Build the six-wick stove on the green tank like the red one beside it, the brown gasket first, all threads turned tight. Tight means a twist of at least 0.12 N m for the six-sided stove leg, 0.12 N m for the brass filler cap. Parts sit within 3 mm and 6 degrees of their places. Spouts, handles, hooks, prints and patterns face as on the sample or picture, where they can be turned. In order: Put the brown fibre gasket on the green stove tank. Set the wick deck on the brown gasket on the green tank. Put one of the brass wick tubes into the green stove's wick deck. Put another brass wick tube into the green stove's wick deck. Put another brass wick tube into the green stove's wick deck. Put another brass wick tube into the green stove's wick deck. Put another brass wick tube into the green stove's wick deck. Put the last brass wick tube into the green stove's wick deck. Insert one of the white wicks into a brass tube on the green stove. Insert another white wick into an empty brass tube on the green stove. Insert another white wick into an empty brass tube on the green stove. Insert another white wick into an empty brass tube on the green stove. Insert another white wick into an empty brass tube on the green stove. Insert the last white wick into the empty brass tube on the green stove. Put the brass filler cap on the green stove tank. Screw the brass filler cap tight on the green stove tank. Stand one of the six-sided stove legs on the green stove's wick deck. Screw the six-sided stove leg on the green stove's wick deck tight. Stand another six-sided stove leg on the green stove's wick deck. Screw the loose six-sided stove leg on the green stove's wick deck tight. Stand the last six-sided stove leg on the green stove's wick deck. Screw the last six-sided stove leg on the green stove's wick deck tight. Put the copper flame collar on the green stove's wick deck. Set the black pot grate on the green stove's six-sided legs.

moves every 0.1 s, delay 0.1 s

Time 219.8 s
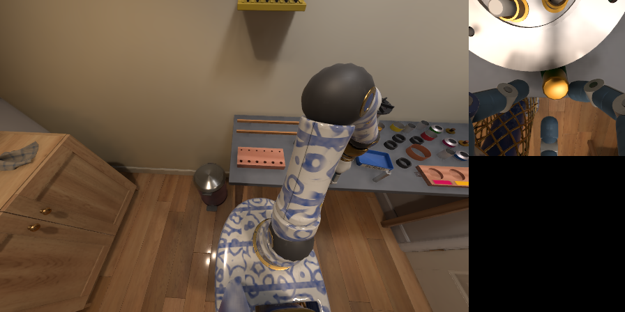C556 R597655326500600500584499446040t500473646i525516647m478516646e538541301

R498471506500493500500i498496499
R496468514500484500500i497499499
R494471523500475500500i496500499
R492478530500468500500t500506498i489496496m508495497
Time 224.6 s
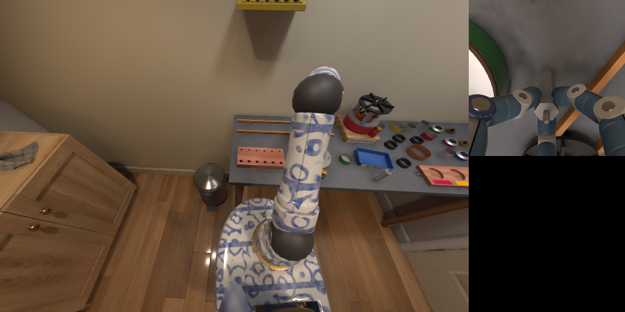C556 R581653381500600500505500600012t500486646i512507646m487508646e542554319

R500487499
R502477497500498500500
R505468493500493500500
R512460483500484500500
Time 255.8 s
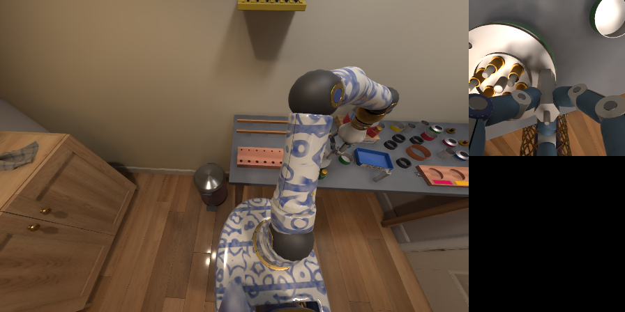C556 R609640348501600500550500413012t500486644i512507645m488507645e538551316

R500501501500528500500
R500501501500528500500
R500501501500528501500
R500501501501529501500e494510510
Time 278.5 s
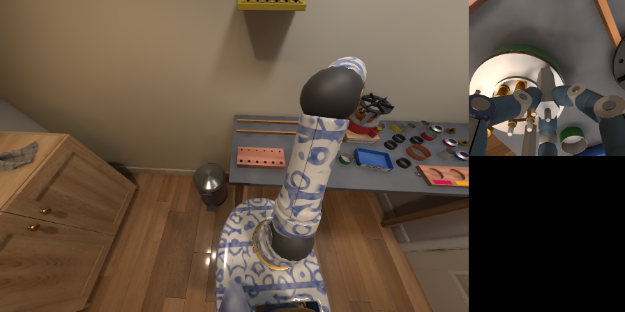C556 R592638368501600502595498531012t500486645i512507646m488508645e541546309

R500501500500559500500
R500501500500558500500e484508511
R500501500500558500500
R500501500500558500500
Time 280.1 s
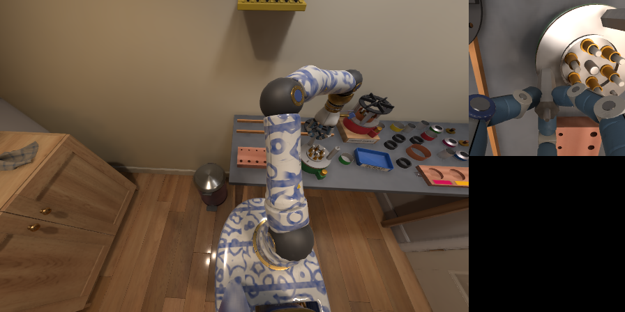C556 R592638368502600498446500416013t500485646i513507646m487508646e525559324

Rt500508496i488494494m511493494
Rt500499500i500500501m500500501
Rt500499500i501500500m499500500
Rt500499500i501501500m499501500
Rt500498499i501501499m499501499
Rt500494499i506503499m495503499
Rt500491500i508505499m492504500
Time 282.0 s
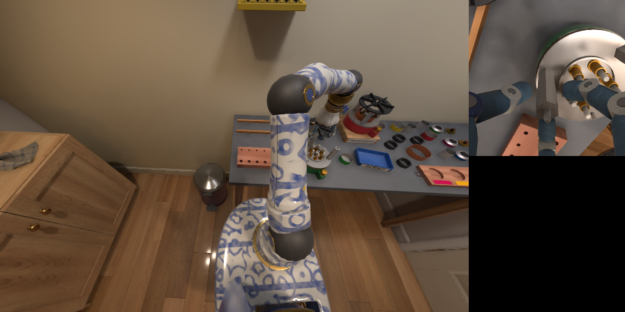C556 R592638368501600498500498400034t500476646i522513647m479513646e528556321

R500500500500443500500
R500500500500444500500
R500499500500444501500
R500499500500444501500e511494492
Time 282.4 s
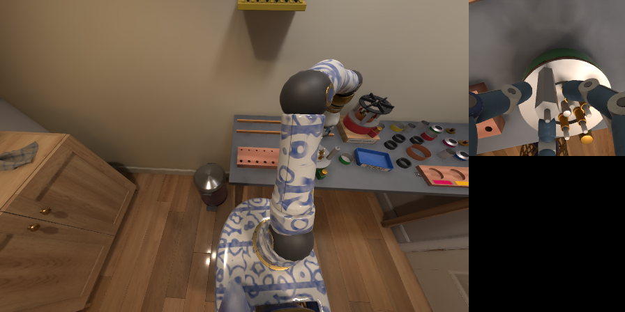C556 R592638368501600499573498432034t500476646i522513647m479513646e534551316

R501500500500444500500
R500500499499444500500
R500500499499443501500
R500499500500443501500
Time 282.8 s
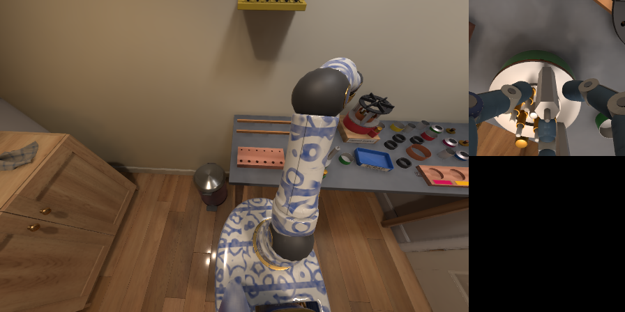C556 R592638368501600499600499508034t500476646i522513647m479513646e538548312

R500500500500443501500
R500499500500444500500
R500500500500444500500
R500500500500444500500
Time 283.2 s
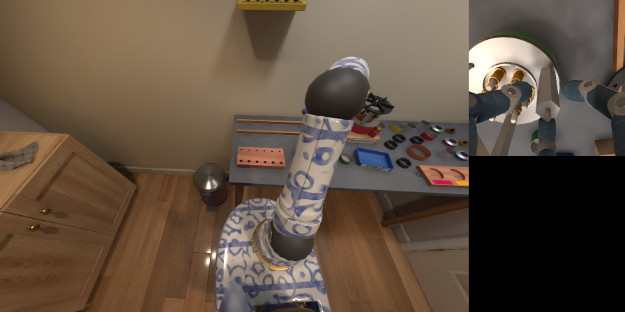C556 R592638368501600499562500579034t500476646i522513647m479513646e543546309

R500500500500444500500
R500499500500443500500
R500499500499443500500
R500500500499443500500
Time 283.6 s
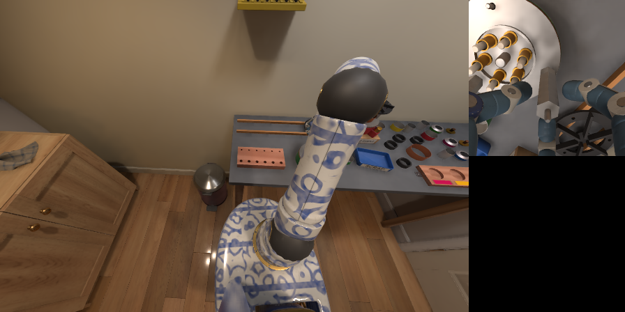C556 R592638368501600500484500599034t500476646i522513647m479513646e548545306

R500500500500444500500
R500500500500444500500
R500500500500445500500t500502500i497498500m502499500
R500500500500451500500t500508500i495497500m506496500
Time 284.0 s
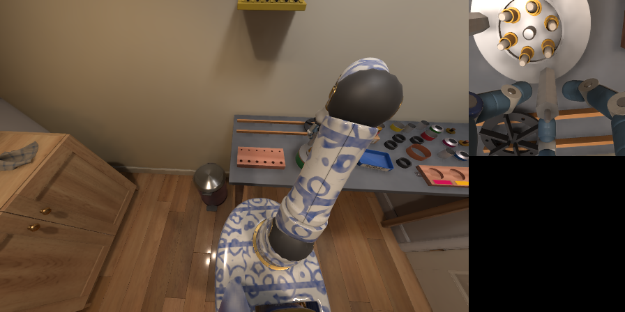C556 R592638368501600500417501556033t500476646i522513647m479513646e552544303

R501499500500459500500t500504500m508495500
R500499500500473500500t500504500i495497500m504498500
R500500500500485500500t500504500i495497500m504498500
R500500499500494500500t500504499i494497498m504498498
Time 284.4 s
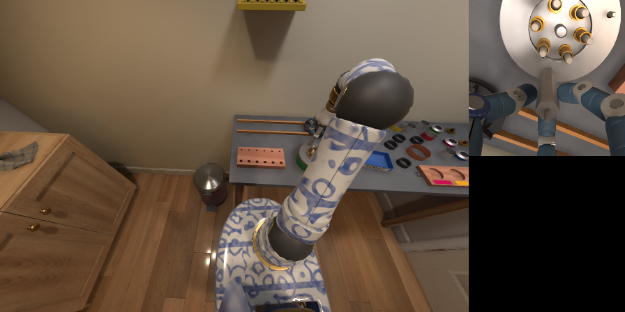C556 R592638368500600500400500508021t500481646i517509647m485509646e554544302

Rt500514493i482490489m517490490
R500500500500503500500t500522487i473484479m528484479
R500500500500508500500t500516491i479488486m522487485
R500499500500520500500t500512494i483491490m518490489e493500504
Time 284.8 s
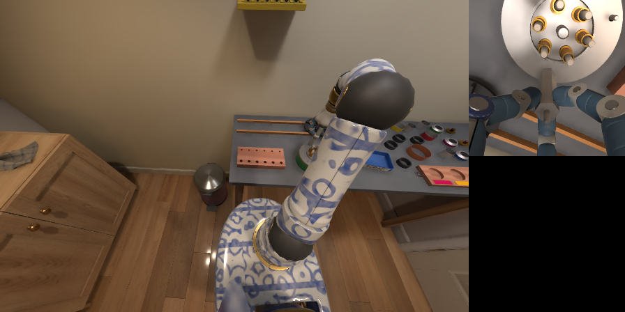C556 R592638368500600500400500507013t500486645i513507645m487508645e555544302

R500499500500533500500t500513493i482490488m519489488
R500499500500545500500t500515492i480489487m521488486
R500499500500553500500t500517491i477488484m524486484
R500499500500557501500t500519489i474486481m526484481
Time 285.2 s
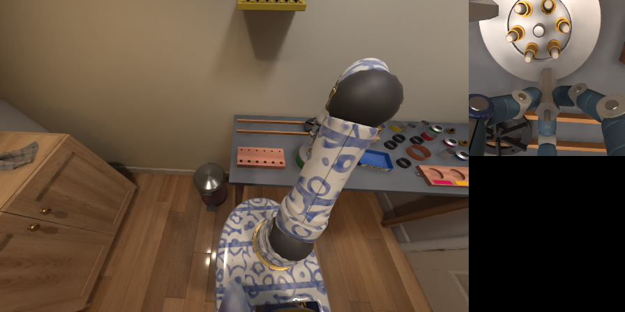C556 R592638368500600500417500556013t500486645i513507645m487508645e552544303

R500499500501558501500t500520488i473486480m527484480
R500499500501558500500
R500499500500558500500m526484480
R500499500500558501500
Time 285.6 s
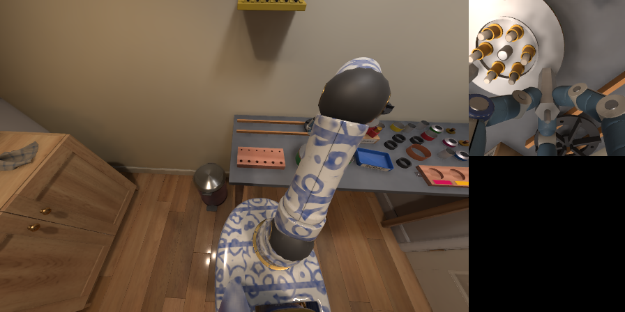C556 R592639368500600500487500599013t500486645i513507645m487508645e548545305

R501499500500558501500
R501499500500557500500
R500499500500557500500
R500499500500558500500e487503508
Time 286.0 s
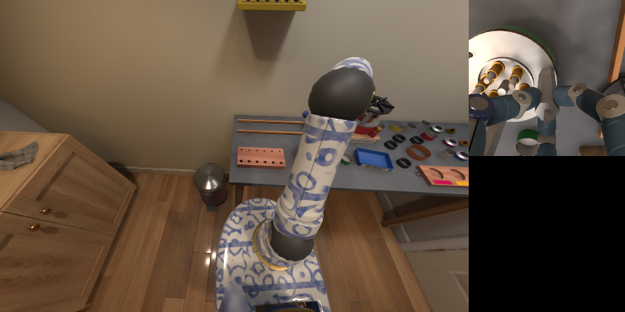C556 R592639368500600500565500576013t500486645i513507645m487507645e545546308

R501499500500558500500
R501499499500558500500
R501499499501558500500
R500500499501558500500
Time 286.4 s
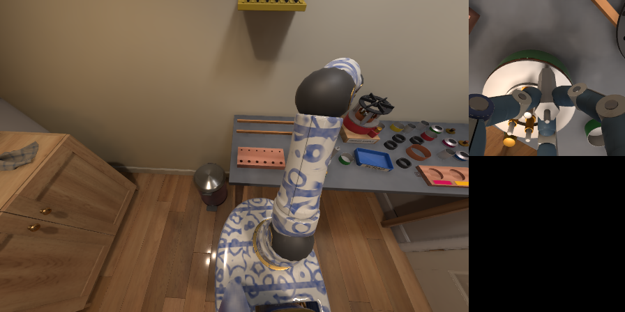C556 R592639368500600500600500502013t500486645i513507645m487507645e540548311

R500500499500558501500
R500500499500558501500e486509511
R500500499500558500500
R500500499500557500500
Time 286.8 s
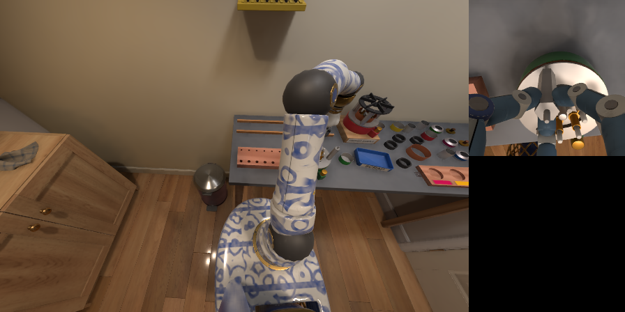C556 R592639368500600500568500426013t500486645i513507645m487507645e535550315

R500500499500557501500
R500500499500558501500i474487481
R500500499499557500500
R500500499499550500500
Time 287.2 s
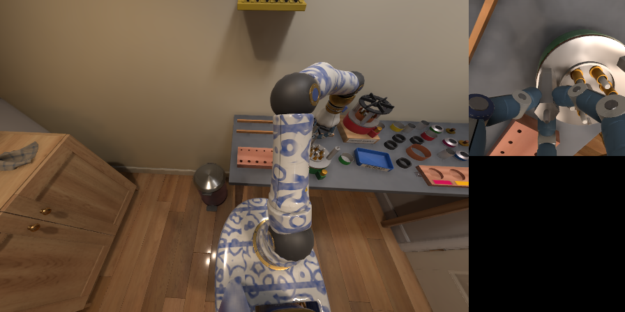C556 R592639368500600501491501400013t500486645i513507645m487507645e530554319

R499500500500540500500
R499500499500527500500
R500500499500515500500
hold
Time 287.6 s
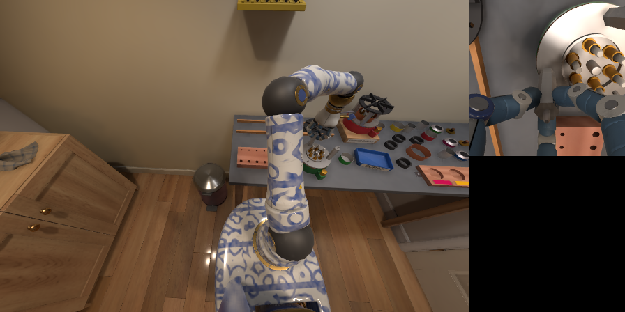C556 R592639368501600500443500418013t500486645i513507645m487507645e526558322

R499500500500501500500
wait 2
Rt500516492i479490487m521487486
Rt500505497i492496496m508495496
Rt500499500i501500500m499500500
R500500500t500499500i501501500m499501500
R500500500t500499500i501501500m499501500
Rt500498500i501501500m498501500
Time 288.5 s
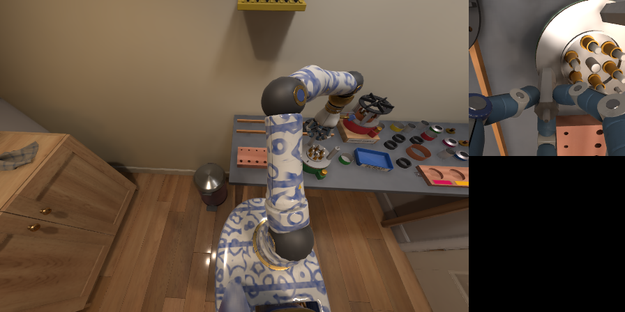C556 R592639368501600500441500420017t500484645i515507646m485508646e526558323

Rt500494500i505503500m495503500
Rt500492500i506505500m494503500
Rt500494501i505504501m495503501
hold
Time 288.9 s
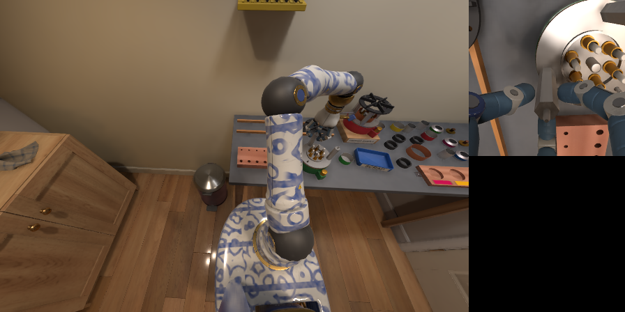C556 R592639368501600500441500420028t500477645i519511646m481511646e526558323

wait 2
R500500500500499500500
R500500500500496500500e499501501
R500500500500491500500
R500500500500479500500
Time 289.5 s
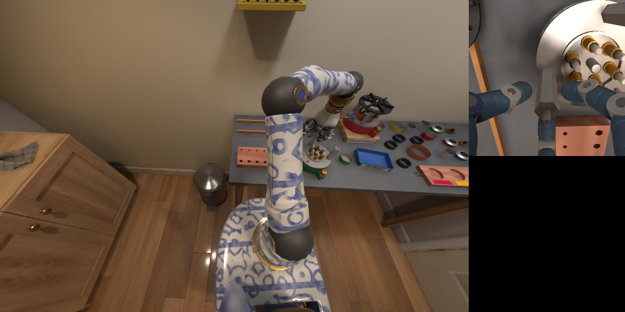C556 R592639368501600500443500418032t500476646i521512647m479512646e526558323

R500499499500467500500i501500500
R500499499500456500500
R500499500500448500500
R501500500500444499500
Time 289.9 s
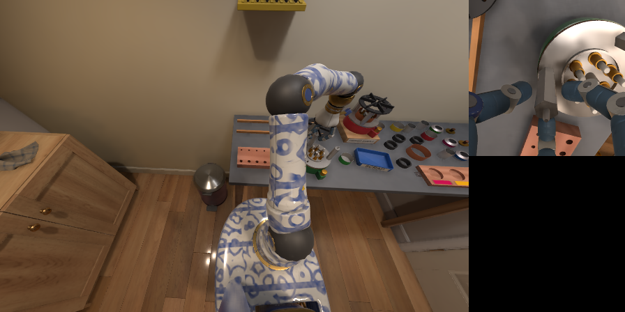C556 R592639368500600500483500401033t500476646i521512647m479512646e528555320

R500500500500443499500
R500499500500444500500
R500499500500444500500
R500500500500444500500e510494492
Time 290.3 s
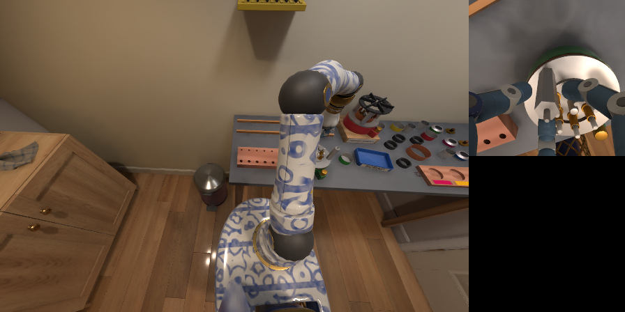C556 R592639368500600500561500421033t500476646i522512647m479512646e534551316

R500500500500444500500
R500499500500443500500
R501499500500444499500
R500499499500444499500
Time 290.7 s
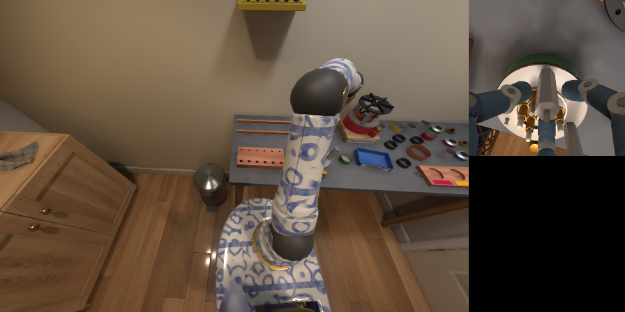C556 R592639368500600500600500491033t500476646i522512647m479512646e539548312

R500500500500443500500
R500500500500443500500
R500500500500444500500
R500499500500444500500
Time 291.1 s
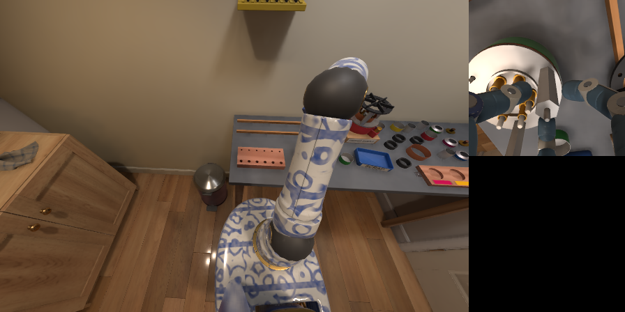C556 R592639368500600500574500567033t500476646i522512647m479512646e543546309

R500499500500444500500
R500500500500443499500
R500500500500443499500
R500500500499443499500
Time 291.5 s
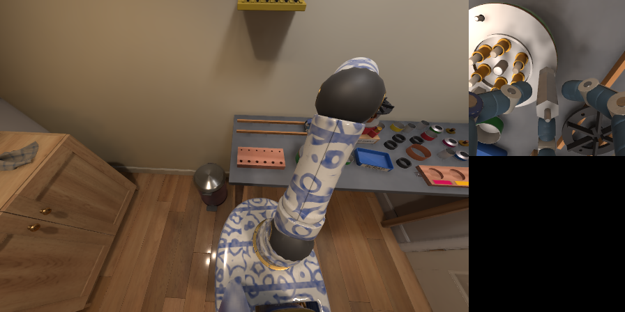C556 R592639368500600500502500600033t500476646i522512647m479512646e548545306

R500500500499444500500
R500500500500444500500
R500499500500445500500t500502500i497499500m502499500
R500500499500451499500t500508500i495498500m504498500
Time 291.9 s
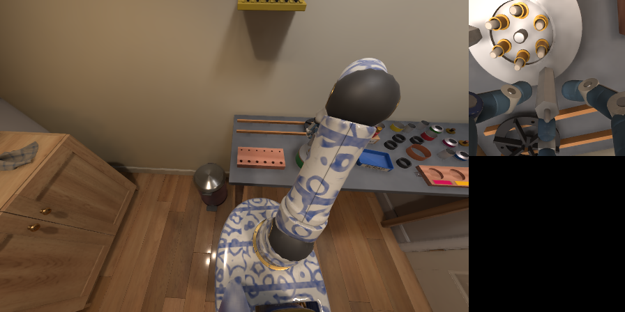C556 R592639368500600500428500569033t500476646i522512647m479512646e552544303

R500500500500459499500t500504500e502500498
R500500500500473500500t500504500i495497500m504498500
R500500500500485500500t500504500i496497500m504498500
R500500500500494500500i496497500m504498500
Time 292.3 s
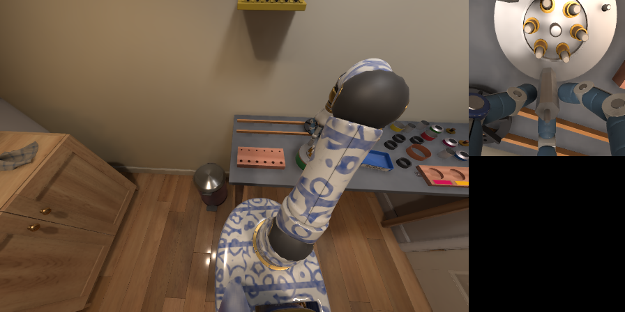C556 R592638368500600500401500517023t500481646i517510647m483510647e553544302

Rt500508497i490494495m510494495
R500499500500503500500t500516491i478488486m522487486
R500500500500508500500t500513493i482490489m518490489
R500499500500520500500t500513493
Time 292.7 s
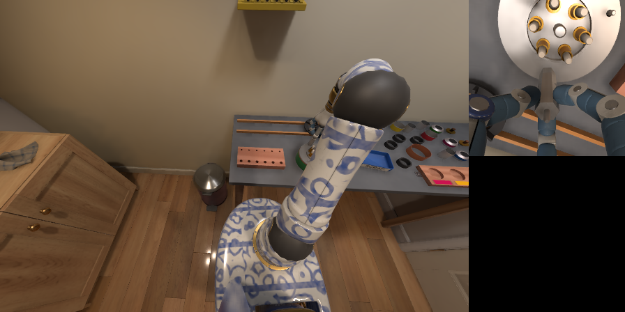C556 R592639368500600500401500513014t500485646i513507646m487508646e553544302

R500499499500533500500t500514492i480489487m519489487
R500499500500545501500t500515492m520488487
R500499500500553501500i479489486
R500499500500556500500
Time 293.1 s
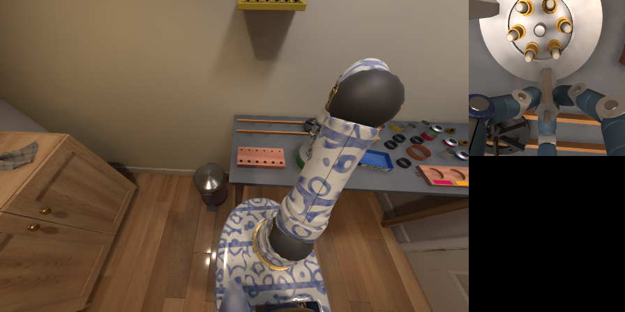C556 R592639368500600500416500554013t500486645i513507646m487508645e552544303

R500499500500557500500
R500499500501557500500
R500499500501557500500
R500499500500557501500
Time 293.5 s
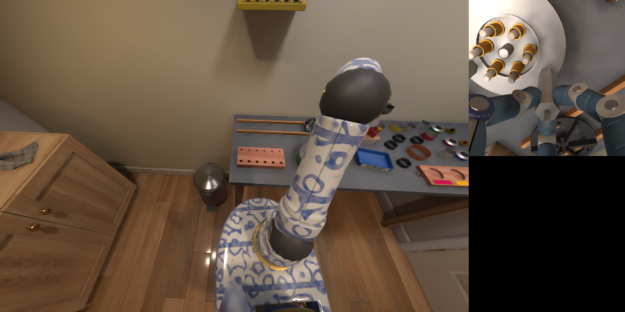C556 R592639368500600500482500598013t500486645i513507646m487508645e548545305

R500499500500557501500
R500499500500557500500e488503508
R500499500500557500500
R500499500500557501500
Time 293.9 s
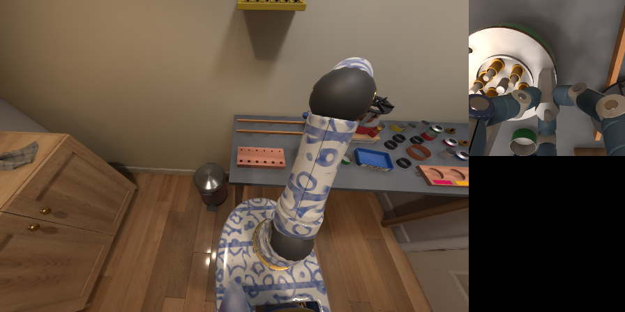C556 R592639368500600500561500580013t500486645i513507646m487508645e544546308

R500499500501557501500
R500499500500557500500
R500499500500557500500
R500499500500557500500
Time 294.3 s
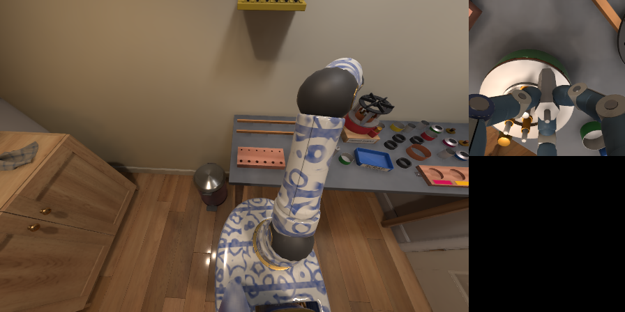C556 R592639368500600500600500508013t500486645i513507646m487508645e540548311

R500499499500556500500e486507510
R500500499500556500500
R500500500500557500500
R500500499500558500500
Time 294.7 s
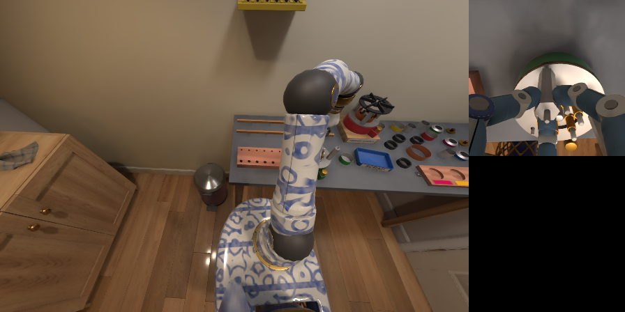C556 R592639368500600500574500433013t500486645i513507646m487508645e535550315

R500500499500557500500
R500500499500557500500
R500500500500555501500
R500500500500549501500e488512511
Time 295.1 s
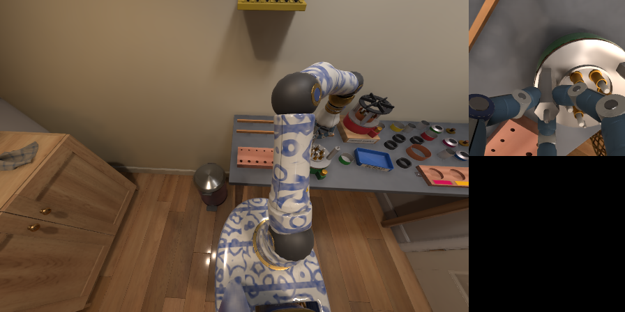C556 R592639368500600500500500400013t500486645i513507646m487507645e530554319

R500500500500541500500
R500500499500527500500m519487487
R500500499500514500500
R500500500500506500500
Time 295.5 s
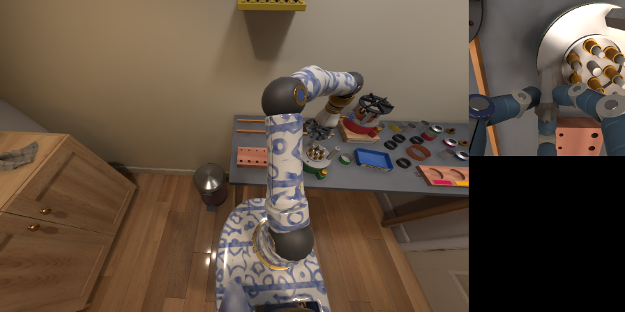C556 R592639368500600500444500417013t500486645i513507646m487507645e526558323

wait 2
Rt500512494i484492491m515490491
Rt500504498i494497497m505497497
Rt500499500i501500500m499500500
Rt500499500i501501500m499501500
Rt500498500i501501500m499501500
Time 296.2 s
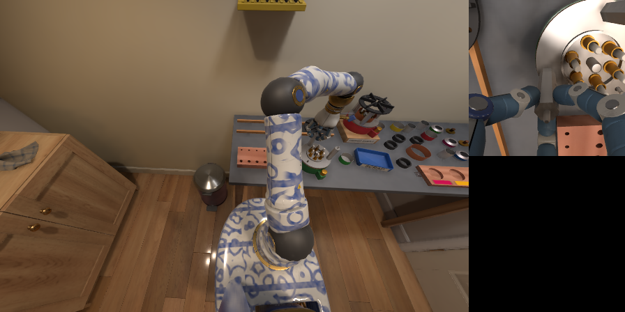C556 R592639368500600500440500420017t500484646i515507646m486508646e526559323

Rt500498500i502501500m498501500
Rt500494500i505503500m495503500
Rt500493500i506504500m494503500
Rt500494501m495503501
R500499499
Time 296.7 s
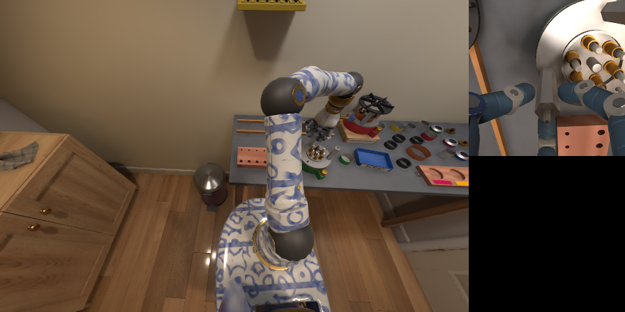C556 R592639368500600500440500420028t500477646i519511646m481511646e525559323

hold
Rm499501500
R500500500500498500500
R500500500500496500500
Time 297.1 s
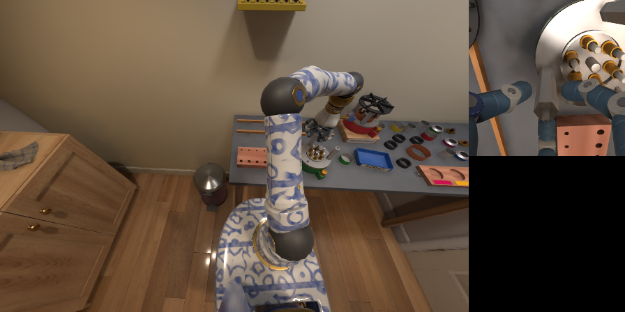C556 R592639368500600500440500420033t500475647i521512646m479512647e525559323

R500500500500491500500
R500500500500480500500
R500500500500467500500
R500499500500456499500
